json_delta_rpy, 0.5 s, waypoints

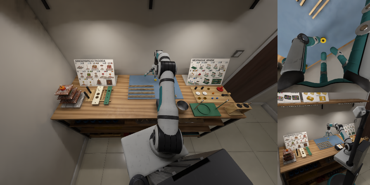R 714 -300 977, 1 0 -100, 90 -44 1, 40, tips 0 -28 147, 113 -37 129, 16 23 147, -16 22 147, -113 -37 129. Base. Camera 14 159 1686, 58 -22 -79, -35 -94 0

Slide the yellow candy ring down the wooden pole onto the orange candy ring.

{"arm": {"position": {"x": 13.2, "y": -29.4, "z": -43.0}, "rotation": {"roll": 0.1, "pitch": 0.1, "yaw": -0.1}, "thumb": {"thumb_x": 0.0, "thumb_y": -0.2, "thumb_z": 0.1}, "index": {"index_x": 0.3, "index_y": 0.6, "index_z": -0.4}, "middle": {"middle_x": 0.1, "middle_y": 0.3, "middle_z": 0.1}, "ring": {"ring_x": -0.3, "ring_y": 0.2, "ring_z": 0.1}, "little": {"little_x": -0.2, "little_y": -0.2, "little_z": -0.2}}, "base": {"forward": -0.1, "left": 0.0, "turn_left": 0.0}}
